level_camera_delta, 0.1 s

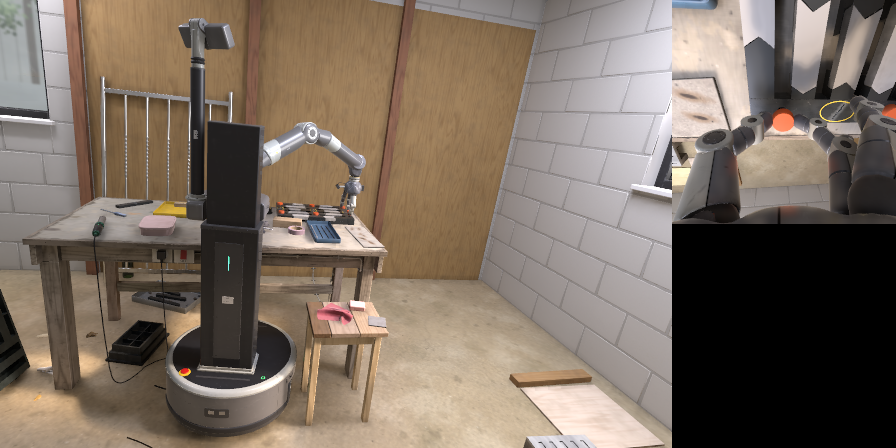R 137 522 2127, -2 100 8, -18 -8 98, 26, tips 0 -27 175, 30 94 176, 0 22 178, -30 95 176. Base. Camera 600, 3 28 96, 99 -11 0

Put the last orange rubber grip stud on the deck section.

R501505500500500500485t500515495i500500500m500477491r500500500 B500500500
